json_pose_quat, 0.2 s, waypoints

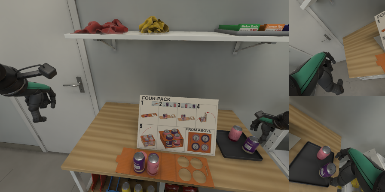R 478 -632 982, 1 0 -100, 90 -45 1, 69, tips 15 4 125, 24 89 125, 7 89 125, -10 41 66, -22 39 60. L 471 260 1205, -1 0 -100, -100 -9 1, 37, tips 15 -11 112, 15 -82 113, 6 -43 74, -10 -41 66, -21 -39 59. Base. Camera 98 -11 1468, 86 -11 -50, -12 -99 0
{"right": {"position": [0.478, -0.632, 0.982], "rotation": [0.003, 0.850, 0.526, 0.004], "gripper": 0.069, "thumb": [0.015, 0.004, 0.125], "index": [0.024, 0.089, 0.125], "middle": [0.007, 0.089, 0.125], "ring": [-0.010, 0.041, 0.066], "little": [-0.022, 0.039, 0.060]}, "left": {"position": [0.471, 0.260, 1.205], "rotation": [0.001, 0.737, -0.676, -0.005], "gripper": 0.037, "thumb": [0.015, -0.011, 0.112], "index": [0.015, -0.082, 0.113], "middle": [0.006, -0.043, 0.074], "ring": [-0.010, -0.041, 0.066], "little": [-0.021, -0.039, 0.059]}, "base": [0.000, 0.000, 0.000]}

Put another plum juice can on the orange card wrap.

{"right": {"position": [0.478, -0.633, 0.965], "gripper": 0.065, "thumb": [0.015, 0.007, 0.125], "index": [0.023, 0.087, 0.125], "middle": [0.007, 0.087, 0.125], "little": [-0.021, 0.040, 0.059]}, "left": {"index": [0.015, -0.083, 0.113]}}
